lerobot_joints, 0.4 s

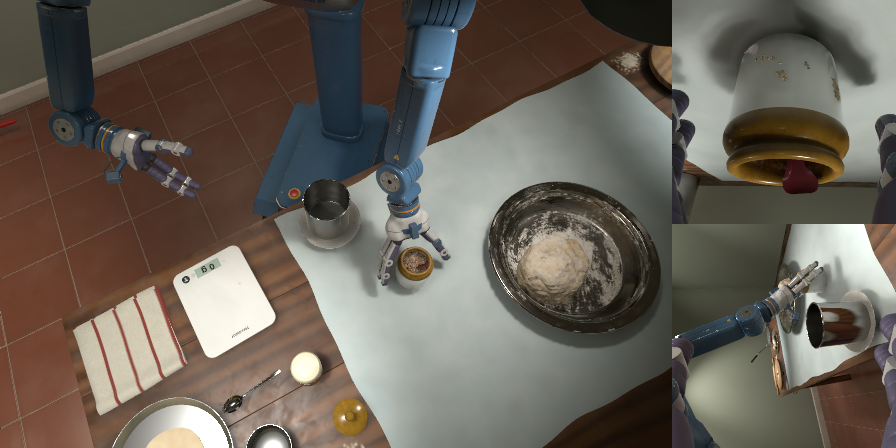R joints 117 10 79 74 -78 34, 615 -70 257, 5 97 -25, 5 -25 -97, 126, tips 0 -75 146, 12 74 146, -12 74 146. L joints 117 20 98 -129 -21 53, 604 399 52, 41 30 -86, -59 80 0, 126, tips 0 76 146, 12 -74 147, -12 -73 147. Torso joints 742. Camera 984 389 997, -41 -17 -90, -29 95 -5
{"right_j1.pos": 116.9, "right_j2.pos": 10.0, "right_j3.pos": 79.4, "right_j4.pos": 73.8, "right_j5.pos": -78.5, "right_j6.pos": 33.9, "right_grip.pos": 100, "right_thumb_x.pos": 0.0, "right_thumb_y.pos": -75.0, "right_thumb_z.pos": 145.6, "right_index_x.pos": 11.5, "right_index_y.pos": 74.0, "right_index_z.pos": 146.4, "right_middle_x.pos": -11.5, "right_middle_y.pos": 74.3, "right_middle_z.pos": 146.2, "left_j1.pos": 116.7, "left_j2.pos": 19.6, "left_j3.pos": 97.6, "left_j4.pos": -128.8, "left_j5.pos": -21.3, "left_j6.pos": 52.8, "left_grip.pos": 100, "left_thumb_x.pos": 0.0, "left_thumb_y.pos": 75.9, "left_thumb_z.pos": 145.6, "left_index_x.pos": 11.5, "left_index_y.pos": -73.6, "left_index_z.pos": 146.7, "left_middle_x.pos": -11.5, "left_middle_y.pos": -73.3, "left_middle_z.pos": 146.7, "t1.pos": 741.7}

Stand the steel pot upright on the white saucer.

{"right_j1.pos": 117.0, "right_j2.pos": 10.0, "right_j3.pos": 79.4, "right_j4.pos": 73.8, "right_j5.pos": -78.5, "right_j6.pos": 33.9, "right_grip.pos": 100, "right_thumb_x.pos": 0.0, "right_thumb_y.pos": -74.9, "right_thumb_z.pos": 145.4, "right_index_x.pos": 11.5, "right_index_y.pos": 73.9, "right_index_z.pos": 146.3, "right_middle_x.pos": -11.5, "right_middle_y.pos": 73.8, "right_middle_z.pos": 146.1, "left_j1.pos": 117.5, "left_j2.pos": 19.8, "left_j3.pos": 98.1, "left_j4.pos": -128.0, "left_j5.pos": -21.4, "left_j6.pos": 51.7, "left_grip.pos": 100, "left_thumb_x.pos": 0.0, "left_thumb_y.pos": 75.6, "left_thumb_z.pos": 145.9, "left_index_x.pos": 11.5, "left_index_y.pos": -74.0, "left_index_z.pos": 146.5, "left_middle_x.pos": -11.5, "left_middle_y.pos": -73.2, "left_middle_z.pos": 147.0, "t1.pos": 741.8}
